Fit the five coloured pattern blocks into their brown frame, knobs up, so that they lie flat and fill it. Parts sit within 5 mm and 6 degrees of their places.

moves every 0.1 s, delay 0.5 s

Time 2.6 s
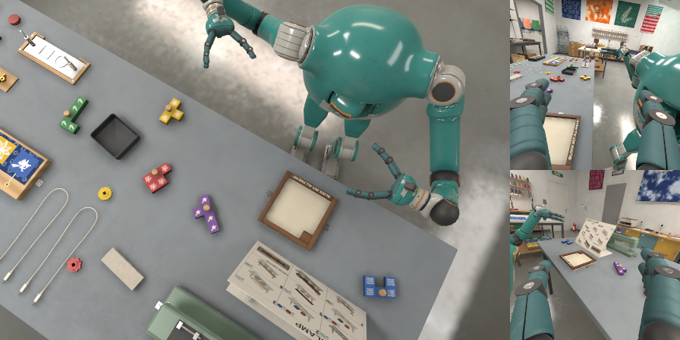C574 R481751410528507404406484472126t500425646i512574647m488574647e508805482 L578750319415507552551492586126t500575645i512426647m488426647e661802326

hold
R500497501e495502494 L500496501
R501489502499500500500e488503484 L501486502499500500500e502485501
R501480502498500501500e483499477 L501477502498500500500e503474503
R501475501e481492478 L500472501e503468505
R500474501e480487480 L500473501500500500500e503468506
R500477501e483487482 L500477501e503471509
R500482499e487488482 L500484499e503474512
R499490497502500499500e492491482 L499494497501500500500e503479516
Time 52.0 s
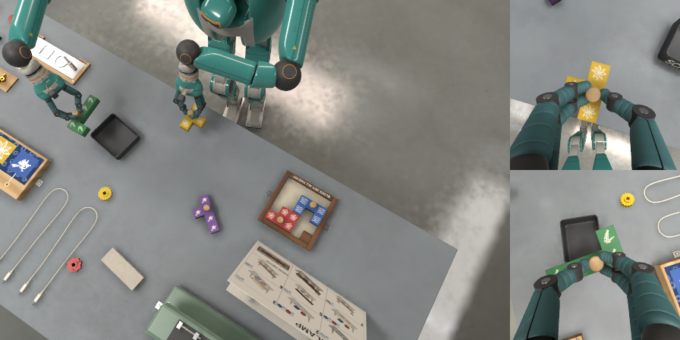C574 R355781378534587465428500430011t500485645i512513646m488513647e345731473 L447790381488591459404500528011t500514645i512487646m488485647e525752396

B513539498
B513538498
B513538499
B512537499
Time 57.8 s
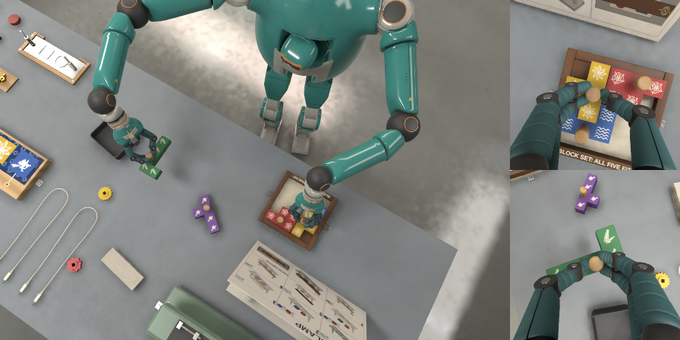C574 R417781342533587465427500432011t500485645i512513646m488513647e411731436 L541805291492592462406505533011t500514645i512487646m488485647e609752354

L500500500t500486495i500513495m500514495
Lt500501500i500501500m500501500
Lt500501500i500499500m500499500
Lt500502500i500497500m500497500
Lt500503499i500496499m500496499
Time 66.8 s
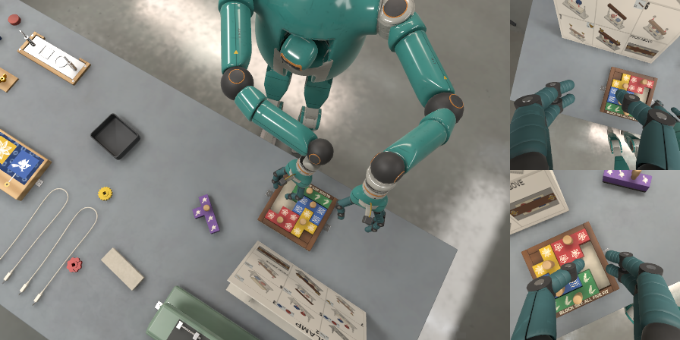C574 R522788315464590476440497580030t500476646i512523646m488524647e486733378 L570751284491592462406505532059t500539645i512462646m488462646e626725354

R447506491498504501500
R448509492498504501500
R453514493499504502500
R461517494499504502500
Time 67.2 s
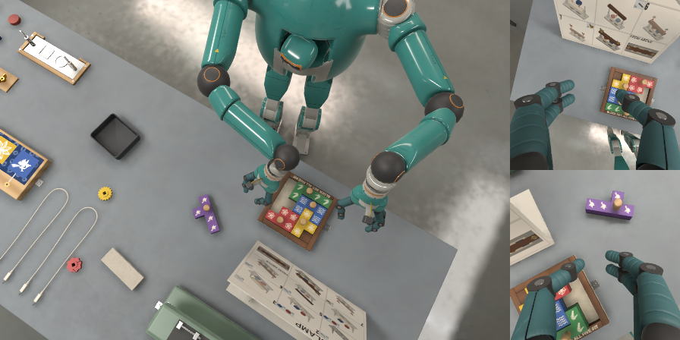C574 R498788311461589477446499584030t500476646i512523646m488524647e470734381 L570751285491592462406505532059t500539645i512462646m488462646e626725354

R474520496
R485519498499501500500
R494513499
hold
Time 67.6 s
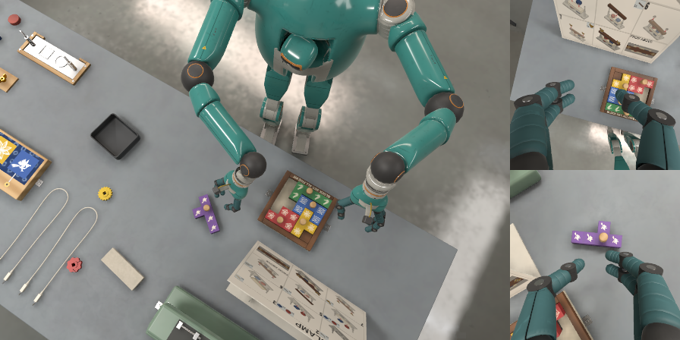C574 R474791307459588478452500588030t500476646i512523646m488524647e459735384 L570751285491592462406505532059t500539645i512462646m488462646e626725354

hold
hold
hold
hold
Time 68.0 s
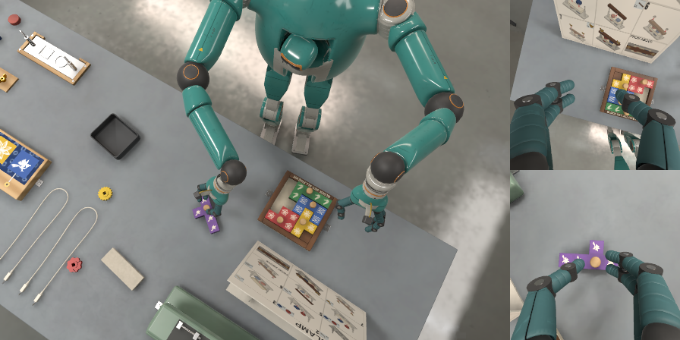C574 R462799305457588479455500590030t500476646i512523646m488524647e456739386 L570751284491592462406505532059t500539645i512462646m488462646e626725354

R500512500t500498500i500502500m500502500
R501523500
R500525500
R500518500
R500510500
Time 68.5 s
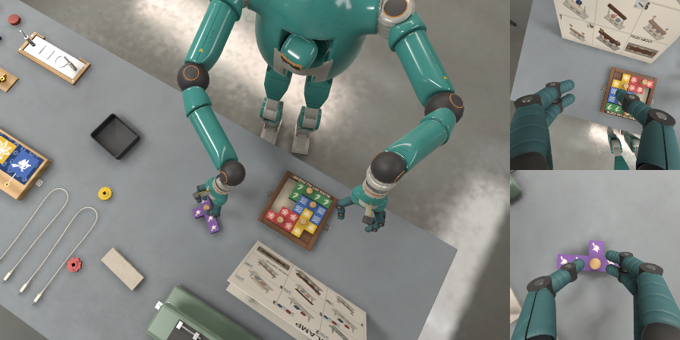C574 R461800305457588478455500590030t500476646i512523646m488524647e456739386 L570751285491592462406505532059t500539645i512462646m488462646e626725354

R500503500
hold
hold
Rt500505500i500496500m500495499
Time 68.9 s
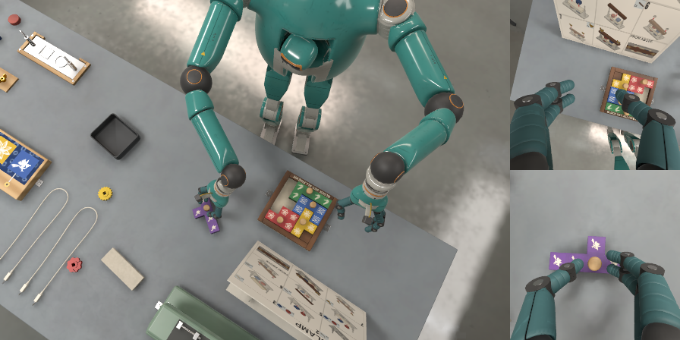C574 R462809305457588478455500590033t500474646i512525646m488525647e458743386 L570751284491592462406505532059t500539645i512462646m488462646e626725354

Ri500495500m500494499
Rt500505500
Rt500505500i500495500m500495500
Rt500505500i500495500m500496500
Rt500505500i500495500m500496500
Rt500506500i500495500m500495500
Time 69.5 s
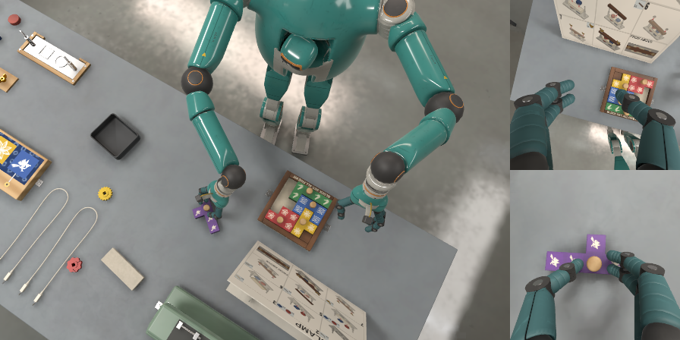C574 R462810305457588478455500589032t500475646i512524646m488525647e458745386 L570751285491592462406505532059t500539645i512462646m488462646e626725354

Rt500501500i500495500
Rt500502499i500499500m500499500
Rt500513495i500492497m500492497
Rt500524488i500484493m500484493
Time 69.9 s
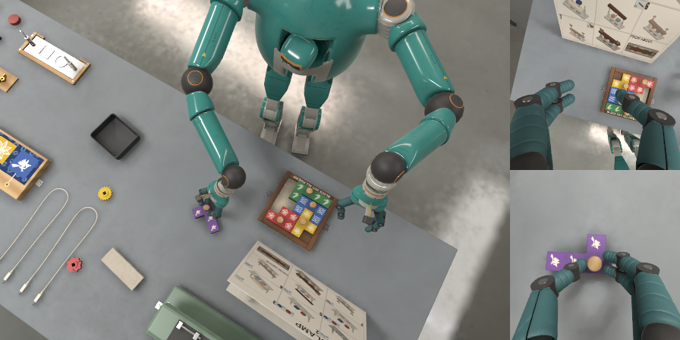C574 R462810305457588478455500589021t500480646i512519646m488519646e458745386 L570751285491592462406505532059t500539645i512462646m488462646e626725354

Rt500531482i500478489m500477489
R500498500t500529483
R500486500i500477489m500477489
R501472500500499500500t500528484
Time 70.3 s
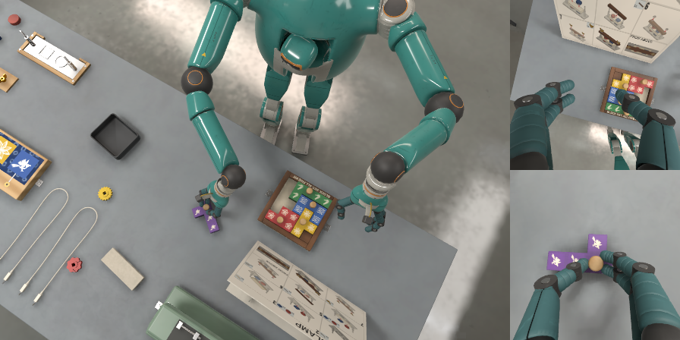C574 R462810305457588478455500590015t500483646i512515647m488516647e458745386 L570751285491592462406505532059t500539645i512462646m488462646e626725354

R502467500500496500500
R503470501500491500500
R505475501500487500500
R507479502500483501500
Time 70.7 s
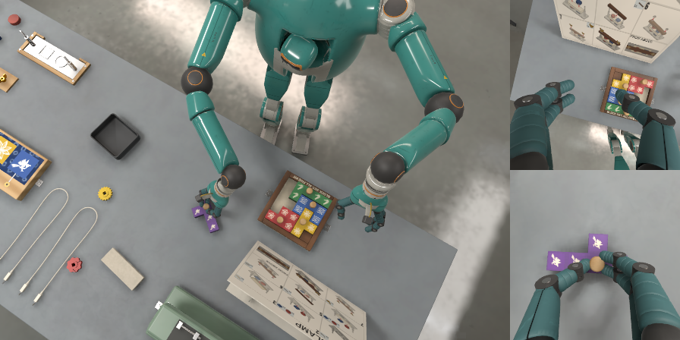C574 R462810305457588478455500590011t500487645i512514646m488516646e458745386 L570751285491592462406505532059t500539645i512462646m488462646e626725354

R510483502500481501500
R513485502500482500500
R516488503500482499500
R518491503500481499500
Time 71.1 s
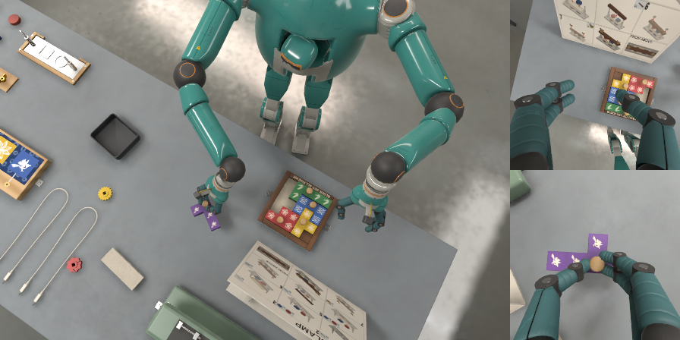C574 R462798305459588475449500586011t500487645i512514646m488515646e454738387 L570751285491592462406505532059t500539645i512462646m488462646e626725354

R518493503500482500500
R518494502500482500500
R518495502500482500500
R519497503500482500500
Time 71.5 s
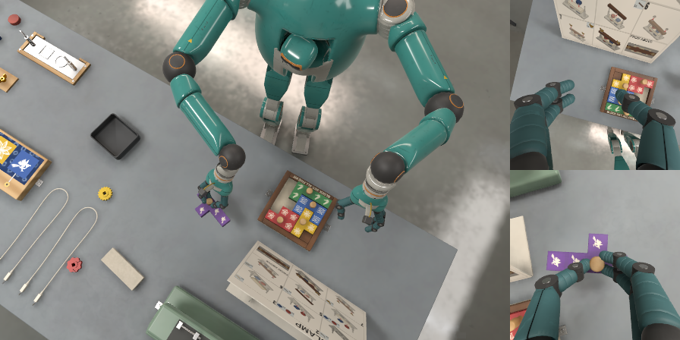C574 R467790305466587465428500570011t500487645i512514646m488515646e447733390 L570751285491592462406505532059t500539645i512462646m488462646e626725354

R519497503500481500500
R519497503500481500500
R519498503500482500500
R519498502500482500500
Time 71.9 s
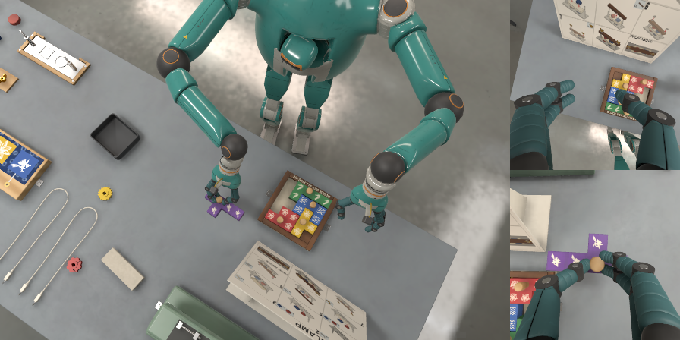C574 R476786307479587456410500544011t500487645i512514646m488515646e443731392 L570751285491592462406505532059t500539645i512462646m488462646e626725354

R519498502500482500500
R519499503500482499500
R519499503500482499500
R519499502500481500500
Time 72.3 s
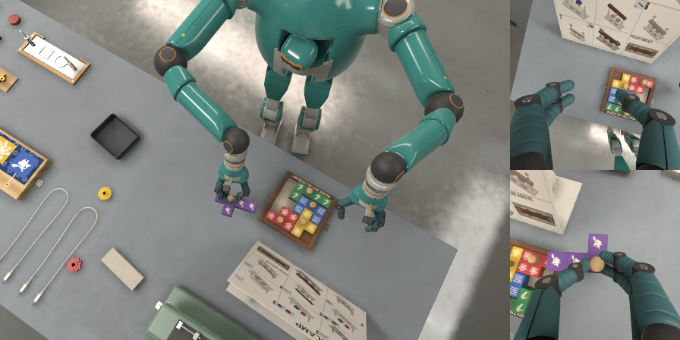C574 R485785308492587452401500516011t500487645i512514646m488515646e441731394 L570751285491592462406505532059t500539645i512462646m488462646e626725354

R520499502500481500500
R519499502500482500500
R519499502499482500500
R519500502499481500500
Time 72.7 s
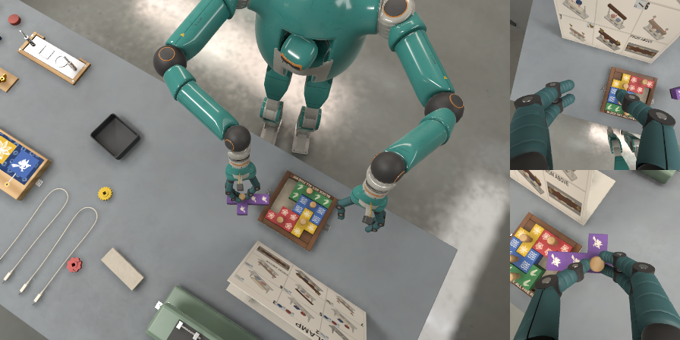C574 R494784309506588452401500489011t500487645i512514646m488515646e441731394 L570751284491592462406505532059t500539645i512462646m488462646e626725354

R519501502500481500500t500527485m500476489
R519502501500482500500
R520503502500482500500
R519504502500482500500
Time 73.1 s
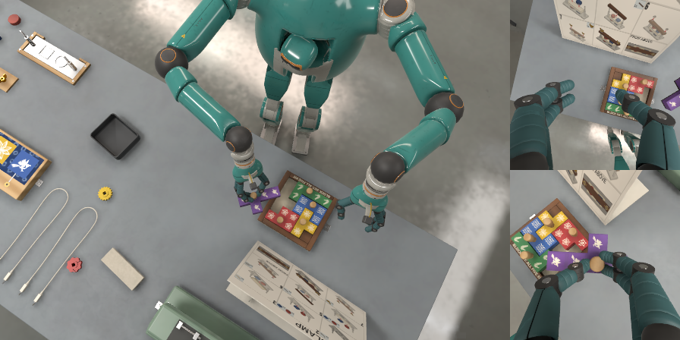C574 R502784310519588455408500461011t500487645i512514646m488515646e442732393 L570751284491592462406505532059t500539645i512462646m488462646e626725354

R518505502500482500500
R517507501500482500500
R516509501500482500500
R515512502500483500500
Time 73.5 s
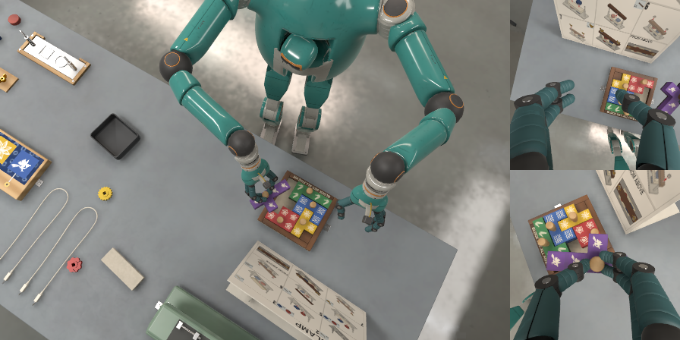C574 R511785311531587462422500437011t500487645i512514646m488515646e444734392 L570751285491592462406505532059t500539645i512462646m488462646e626725354

R511515501499487500500
R506516500499492500500
R502510500500497500500
hold
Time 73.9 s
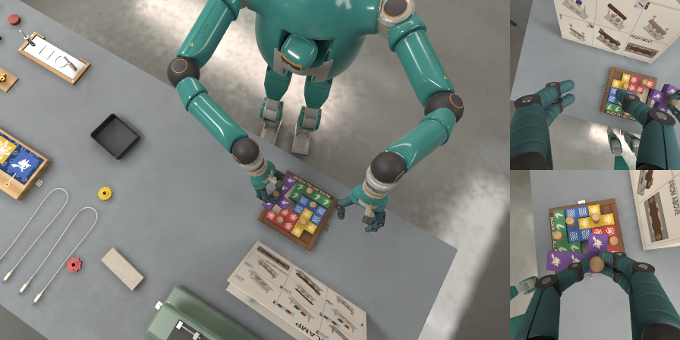C574 R519787312539587471440500420011t500487645i512514646m488515646e449737389 L570751285491592462406505532059t500539645i512462646m488462646e626725354

hold
hold
R502503502501500502500
R503507503501500504500
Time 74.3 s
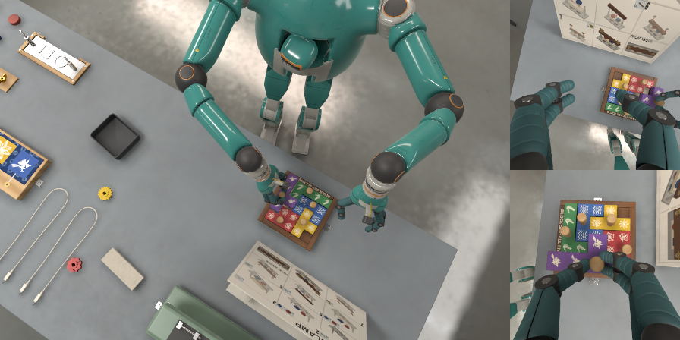C574 R524794313544587479458500409011t500486645i512514646m488515646e454742387 L570751284491592462406505532059t500539645i512462646m488462646e626725354

R503511503501500504500
R501513502
R499514500
R499512500
R500507500
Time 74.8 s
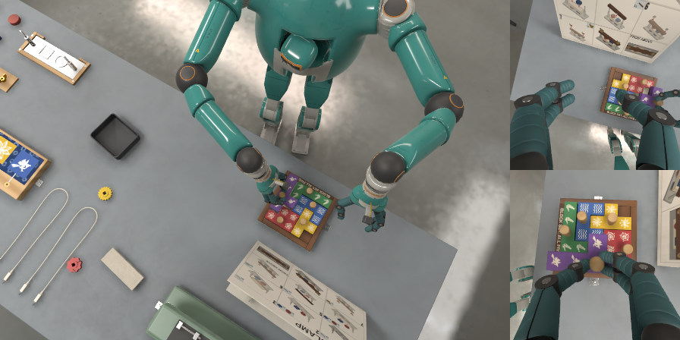C574 R524795313543588480458500409011t500487645i512514646m488515646e455742387 L570751285491592462406505532059t500539645i512462646m488462646e626725354

hold
hold
hold
R500501500
